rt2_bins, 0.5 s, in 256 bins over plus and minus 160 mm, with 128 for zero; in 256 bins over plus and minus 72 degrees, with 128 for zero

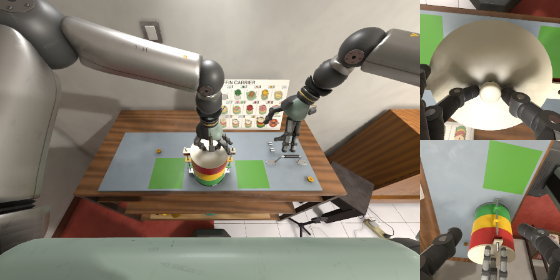R 504 -246 284, -4 37 -93, -97 -25 -6, 69, tips 0 -44 145, 23 103 129, 0 42 147, -23 102 129. L 460 0 223, 0 0 -100, -1 100 0, 25, tips 0 22 144, 23 -78 145, 0 -20 146, -23 -88 141. Base. Head 0 52. Camera 130 -2 698, 61 0 -79, 0 -100 0

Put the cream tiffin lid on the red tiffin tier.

0 128 128 128 128 128 128 115 128 128 128 128 128 128 128 128 128 128 128 128 128 128 128 128 128 128 160 128 133 128 128 108 115 128 122 128 128 117 119 128 128 128 128 128
